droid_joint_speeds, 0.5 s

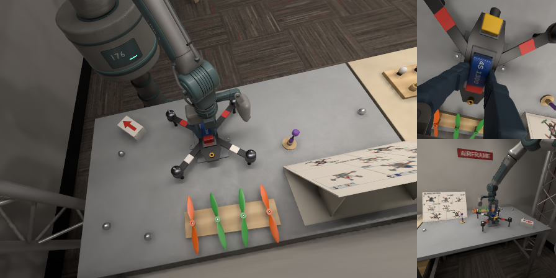R joints -15 62 81 2 37 30, 644 167 92, -1 2 -100, 29 96 2, 33. Torso joints 339. Base. Camera 968 73 684, -45 10 -89, 45 89 -12

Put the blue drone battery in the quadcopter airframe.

[0.00, 0.01, -0.01, -0.01, 0.00, 0.01, 0.49, 0.000, 0.000, 0.000, 0.000]
